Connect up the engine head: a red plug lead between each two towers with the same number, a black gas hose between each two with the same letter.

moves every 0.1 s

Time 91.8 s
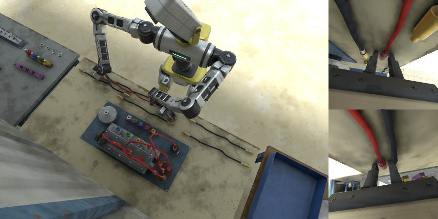C567 R377787440442575531453500412025e407699479 L515787360554575463557500582025e529704341

hold
hold
R500502500500500500475 L500501500500500500475
hold
hold
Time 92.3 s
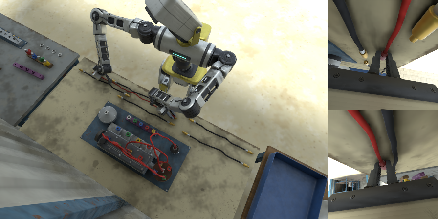C567 R377787440442575531453500412014e407699478 L515787360554575463557500582014e529704341

hold
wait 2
R502492498498501497500 L500492498502500503500
R504481496497501494500 L500481498503500505500
R509468493496502492500 L502469498505499508500
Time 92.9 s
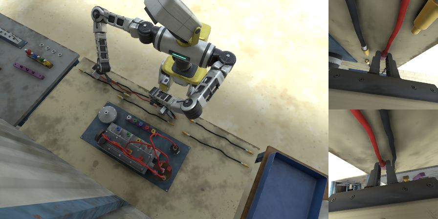C567 R378785440444577530452500412014e409699482 L515785359552577464557500582014e532701339

R514461490494503490500e507497513 L503461497507498510500e529466482
R518457485492504488500e512496517 L504457494509497512500
R521457482491505486500e508500513 L505457492509497513500
R524459477490506485500e502502503 L506459489509497514500
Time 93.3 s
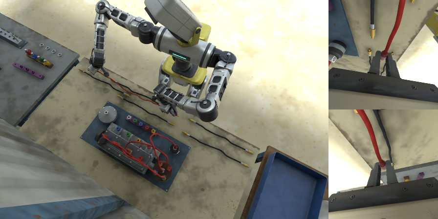C567 R386765433462589523447499415014e414697490 L517765357537590476554500584014e548686330

R526463474491507485500e497504495 L506463487509496514500
R527466471490507486500 L507467486509496514500
R528469469490508486500 L507470484509496515500
R530473467490508486500 L508473482509496515500
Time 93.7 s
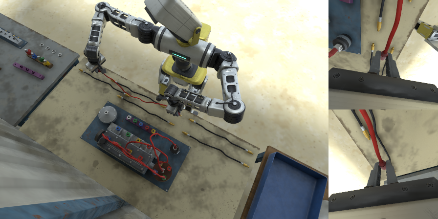C567 R397750421484598512438499422014e412698487 L520750351517598490549500587014e574679327

R530475464489508486500 L508475480508495515500
R531478461488509487500 L508478479507495514500
R532480459488509488500 L508480478507495514500
R532482456488509489500 L508482475507495514500
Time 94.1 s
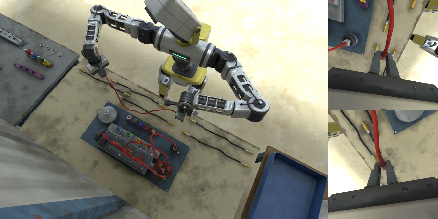C567 R411740405503600496428500430014e407696478 L523740342495600502542500591014e597681330

R531483454488509489500 L508484473506495514500
R531486453488509490500 L507487472506495514500
R530488452489509491500 L505489472505495513500
R529491452489510492500 L504490471504494512500
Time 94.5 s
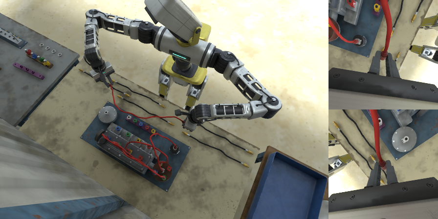C567 R425733384516596478419500441014e403693466 L526734330474596510535500594014e612686335

R528492451489510493500e494493470 L503492471504494512500
R528494451489509494500e495492469 L501494471504495512500
R527494450490509495500e496492466 L499496471503495511500
R526496450490509495500e498494464 L497496471502495510500
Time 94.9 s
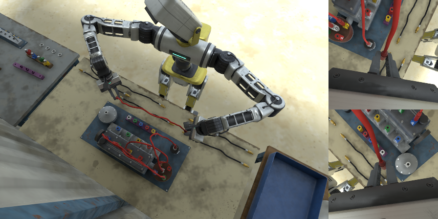C567 R437730363521590461412500453014e401690451 L527731317457589512528500596014e617689338

R525498450490509496500e501495460 L496497471502495509500
R524499450491510497500e503495459 L494498472502494509500
R524499450491510497500 L492499472502494509500
R523500449491509497500 L489499473502495509500e491502494
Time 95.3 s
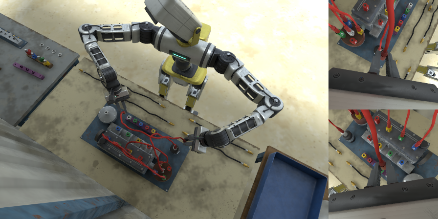C567 R449729341519582447406501466014e402688433 L524730305444582511519500598014e616691337

R522501449491509498500 L488500473501495508500
R521503450492510499500 L486503473501494508500
R521505450492510499500 L485506473501494508500
R520508449492509499500 L484508474501494507500
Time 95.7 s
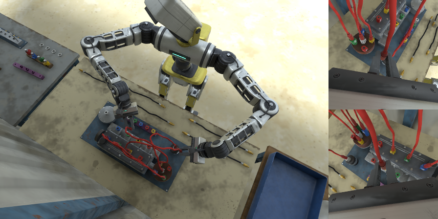C567 R459731319514575435402501480014e409688413 L518731293433574508512500599014e611694334

R518511450492509500500 L483511474500494507500
R516517452493510500500e527510461 L482518475500495506500
R514523455494509500500 L481524476500495506500e482512493
R509527463495507501500 L483530480500495504500
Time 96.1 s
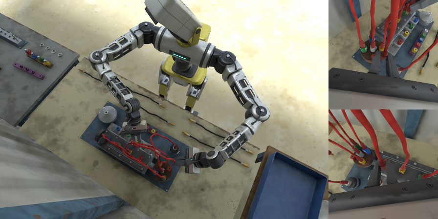C567 R467737298506568427400501493014e421693396 L511739282426567503504500600014e603699330

R503529473497506501500 L486532486500496503500
R499524485498504501500 L490527493
R497517493499502501500 L494517496499498500500
R498509498 L498508498499499500500
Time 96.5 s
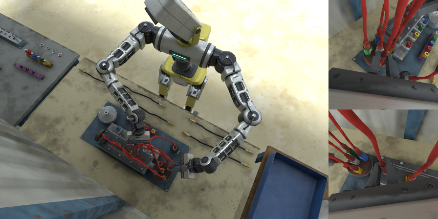C567 R468747290501566425400500499014e427700390 L506750277424566500499500600014e598705329

hold
R499500500
hold
hold
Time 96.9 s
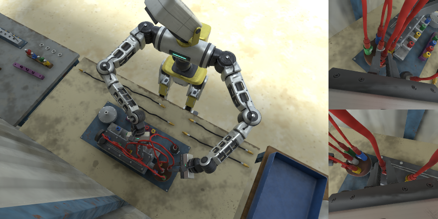C567 R468748290501566425400500499014e427701390 L506751277424565499499500600014e598705329

hold
hold
R500505500500501500500 L500505501
R499510500 L499510501
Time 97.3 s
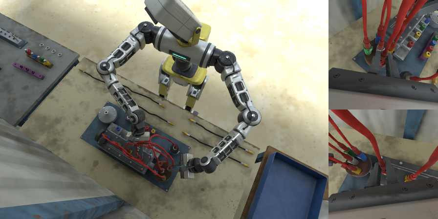C567 R468749290500566425400500500014e427701390 L506751277424565499500500600014e598705329

R500511500 L499512501
R500510500 L500510500500500499500
R500511500 L500511500501500499500
R500512500501500500500 L501512500501500499500
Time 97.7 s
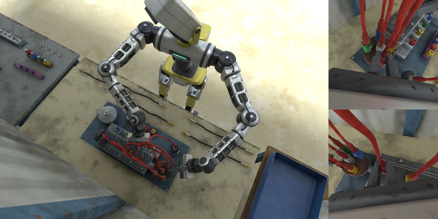C567 R468753290500566424400500500014e427704390 L506756278425566500500500600014e597708329

R499510500 L501510501
R499507500
hold
hold
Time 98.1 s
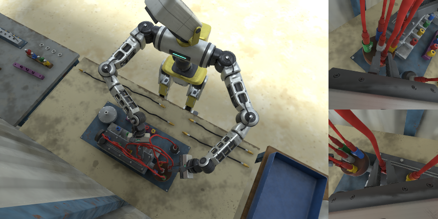C567 R468755290500566425400500500014e428705390 L506757277424565499499500600014e597709329

R499512500502500500500 L501513501502501497500
R498520501503500500500 L502520501
R498528501505501500500 L502527502502500496500e494505499
R498534501507501501500 L503533502503500494500e493505499
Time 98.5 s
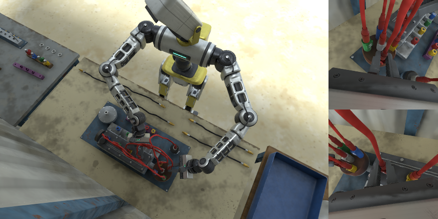C567 R468756290500565424400500500015e428706390 L506759277424565499499500600014e595710329

R498531501 L503531502e493505499
hold
hold
hold
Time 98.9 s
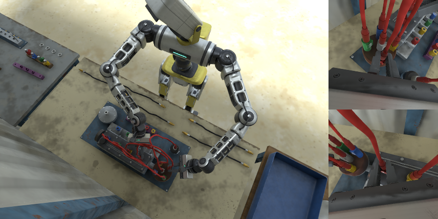C567 R468756290500565424400500500014e429707390 L506759277424565499499500600014e595709329

R498514500504500500500 L501514501502501496500
R499500500501500500500e496494502 L500500501501501499500
R500497500 L500497501500501499500
R500497500500500500500
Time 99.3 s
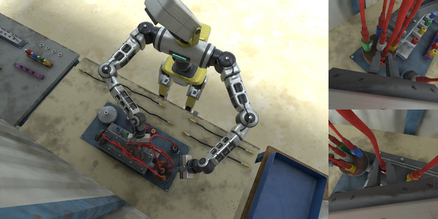C567 R468756290500566424400500500014e428705390 L506759277425566499499500600014e597709329

hold
hold
R500499501500500500500 L500499501
hold
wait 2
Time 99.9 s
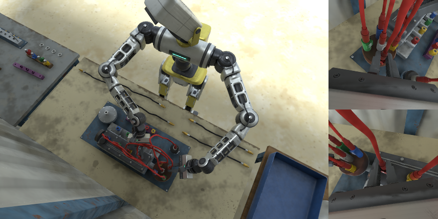C567 R468756290500566425400500500014e428705390 L506759277425566499499500600014e596709329

R500499501500500500510 L500499501500500500510
R500499501500500500508 L500499501500500500508
hold
hold
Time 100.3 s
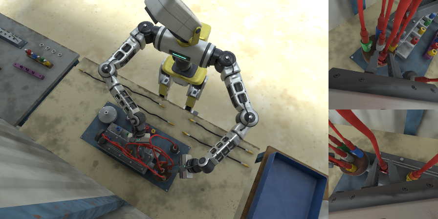C567 R468756290500565424400500500022e428705390 L506758278425566499499500600022e596708329

L501502499
R500496506 L507495500
R500488513501500500500 L513487501500501500500
R500480523504498500500 L522480503500503497500
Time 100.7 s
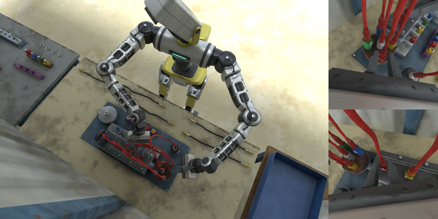C567 R468754293500566425400500500022e426704392 L509756278425566500500500600022e599707329

R500477531508497500538 L529478507500506492538
R500478535512495501500 L531480515500508489500
R501482538515493501500 L530484524499509487500
R501487540517493501500 L528489530499510486500
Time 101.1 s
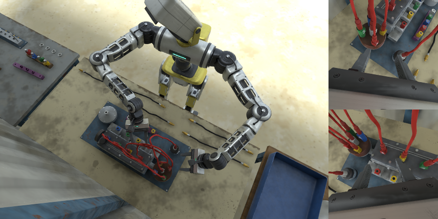C567 R468744310505579439400500491060e419694398 L523747286438578507512500599060e607700332

R500491540517493502500e492479512 L525492534498510485500e517484507
R500495540517493502500 L522497535498510486500e514485508
R500498540517493502500 L519499534497511486500
R500501540517493503500 L516502530496511486500
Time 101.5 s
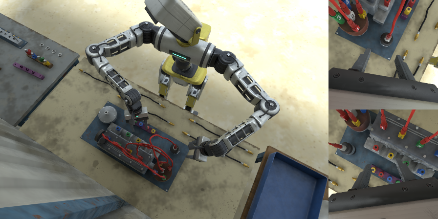C567 R468742327507592460402500481060e416687403 L532745301458590512528501596060e614694335

R500504541517493503500 L513504527496510486500
R500507541517494504500 L511507524496510486500
R500510541517494504500 L509508521495511487500
R500512540516493504500 L507510519495511487500
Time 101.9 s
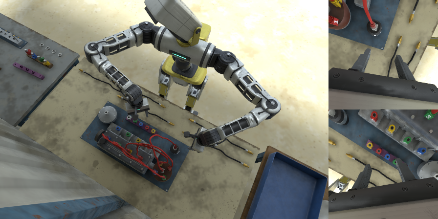C567 R467745345505599485404500471060e415686405 L537748311478597510543500590060e614692336

R500514540516493505500 L505512517494510487500
R499517540516493506500e501499499 L503514516493510487500
R500519540516494506500 L503516516493510488500e488495494
R500520539515494506500 L502518516492510488500
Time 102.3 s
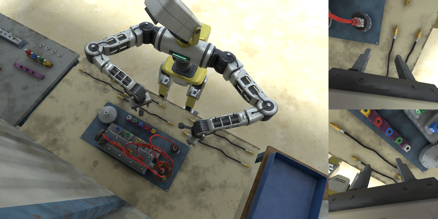C567 R467752362496600508408500462060e415686405 L538755318498600501556500583060e610691333

R500522539515493506500 L501519515492510488500
R500524537514494506500 L500521514493509490500
R500523532512495505500 L499520512493508492500
R500518524508496504500 L499516509494506494500
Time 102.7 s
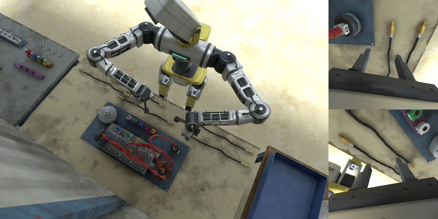C567 R467762377487596526411500454060e416690402 L538763323512599489566500575060e602692330

R500513516505498503500 L499511506496504495500
R500508508503499501500 L499506503
hold
R500500500500500500500
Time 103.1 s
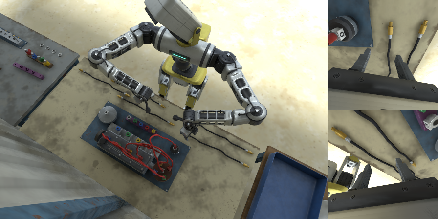C567 R467765380485594529412500453060e417692401 L538766324515598486568500573060e599693329

hold
hold
B500500505
B500500516
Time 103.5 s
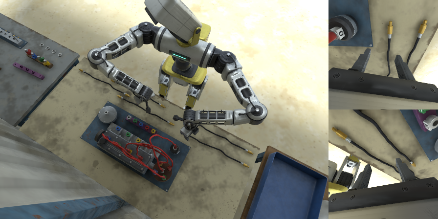C567 R468765380484595529412500452060e417692400 L539766325515598487567500574060e600693329

B500500529
L501500500 B500500542
B500500552
L501500500 B500500561
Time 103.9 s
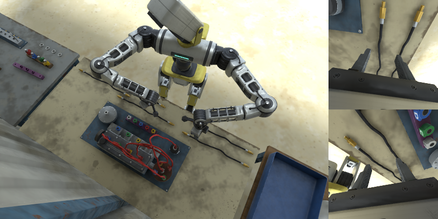C567 R476765372481595526420500440060e422692387 L554765327517598489556500583060e612693338

R501500499 L501500500 B500500568
B500500573
B500500575
B500500575
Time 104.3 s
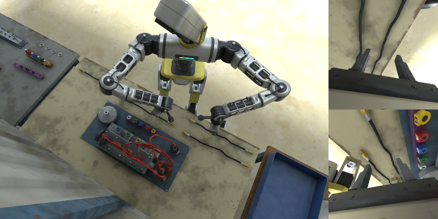C567 R491765361475595521435500424060e435692365 L577766334519598493537500593060e631693358

L500500501 B500500572
B500500567
L500500500 B500500560
R499500500 B500500550
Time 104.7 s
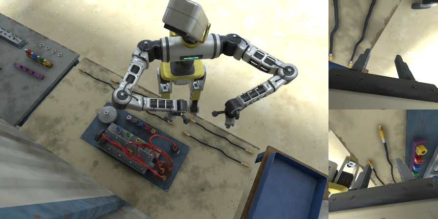C567 R506765355471594516451500413060e451692347 L596766346520598497518500598060e644693380

B500500539
B500500527
L499500499 B500500514
R499500500
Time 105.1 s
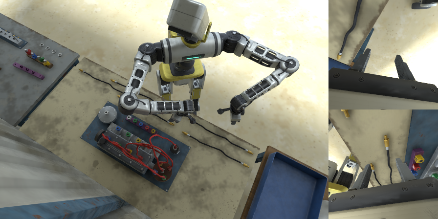C567 R512765353470594514457500410060e459692340 L602766350520598498511500599060e649693390

hold
hold
L500500500
hold
hold
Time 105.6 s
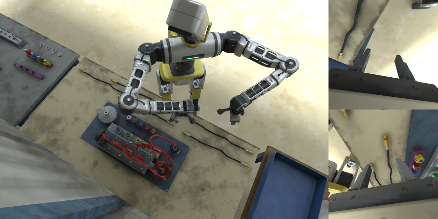C567 R511765353471595514457500410060e458692340 L602766350520598498511500599060e648693390

R503498497501500501500 L502497492500502498500
R507497494501500503500 L505493482499503496500
R510496491502500505500 L508491471499505494500
R513496488503500506500 L511490463498507492500
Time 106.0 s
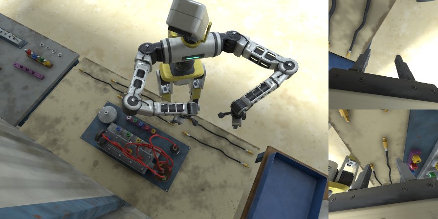C567 R515763350466592516457500410060e463692339 L604763341526596496517500599060e646691387

R515498486503500506500 L512492457498508490500
R516500485503500507500 L513495453497508489500
R517502484503500507500 L513499452497509489500e478497479
R517504484504500507500 L513502452496509489500e476498479
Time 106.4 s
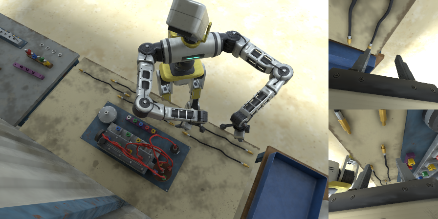C567 R522763344456587521457500410060e475694337 L610761321540591488529500596060e637690378

R516506484504500508500 L513505452496509489500
R516508484503500508500 L513509452496509489500
R516511485503500507500e536505504 L513513453495509490500
R516512486503500506500 L513516455495509491500
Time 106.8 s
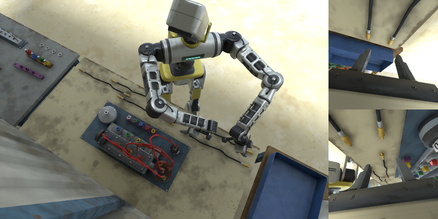C567 R529767337447580526457500410060e491697338 L616765300551583477541500591060e627693369

R514511487502500506500e534507508 L511517460495508492500
R511512489502500505500 L509516467496507493500
R508509492501500503500 L506514477497505494500
R505507495501500502500 L504511485497503496500
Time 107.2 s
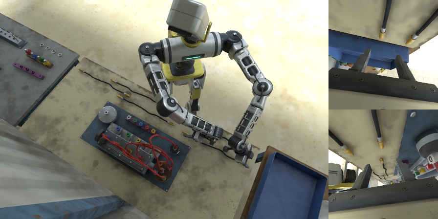C567 R533771333441576529456500410060e503702342 L619771287557576469549499587060e617700364

L502505492
R501501499
hold
hold
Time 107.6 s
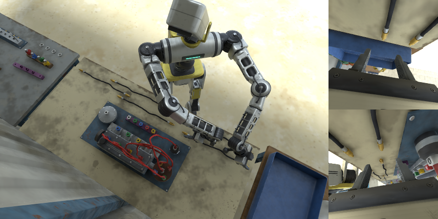C567 R534772332441575529457500410060e505703342 L619772286557575467549500587060e616702364

R499506500499501500465 L499506500500500500465
R499512500499503500500 L498512499
R499517499500503500500 L498518498500499500500
R499518499500503500500 L498519498
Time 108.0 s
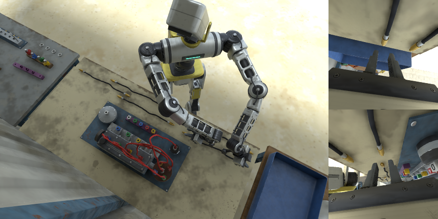C567 R533778332442576531453500412025e505706343 L619778286557575468549500587025e614705363

R499520500 L498520499
R500519500500501500500 L498519500
R500517500 L499517500
R500514500 L500513500
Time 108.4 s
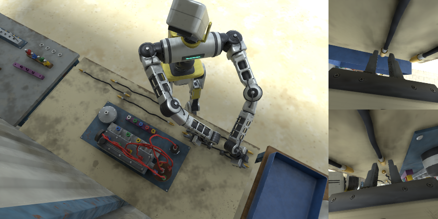C567 R533785332442575532452500412025e507712345 L618785285557575468549500587025e610711363

R500510500 L500509500
R500506500 L500506500
L500503500
L500503500501500501500
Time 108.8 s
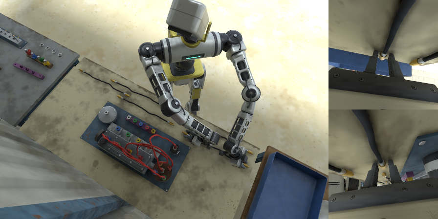C567 R533787332442576531452500412025e508714346 L618787285558575468549500587025e609713363

hold
R500502500500501500475 L500503500500500500475
hold
hold
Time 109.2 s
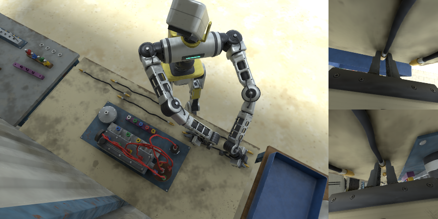C567 R533787332443575532451500413014e508714346 L618787286558575468548500588014e609713363

hold
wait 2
R500495501498499497500 L497496501502500504500
R500487503496499494500 L494489503504499507500
R498477506494499490500e468468483 L490481506505498510500e511481499
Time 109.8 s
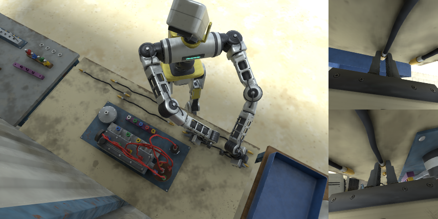C567 R533785333446579529452499412014e503710343 L617785286554579470548500588014e611711363

R496473508493500487500 L484477510507498512500
R493472508493500485500 L480475512508497514500
R491473507492500484500 L476477514508496516500
R488476506492500484500 L474479516508496516500
